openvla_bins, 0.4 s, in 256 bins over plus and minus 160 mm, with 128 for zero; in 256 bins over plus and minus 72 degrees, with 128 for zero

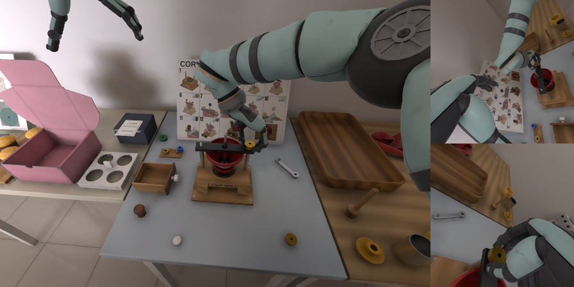R 90 3 473, 0 73 68, 87 34 -36, 20, tips 12 22 104, 21 55 105, 5 55 105. L -192 -166 306, 0 72 69, -87 34 -36, 81, tips 13 25 95, 18 -104 95, 3 -104 96. Base. Camera 499, 0 -73 -69

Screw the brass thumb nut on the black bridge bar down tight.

128 128 128 128 187 184 16 128 128 128 128 128 128 128 128 128 128 128 128 128 128 128 255 128 128 128 128 128 128 128 128 128 128 128 128
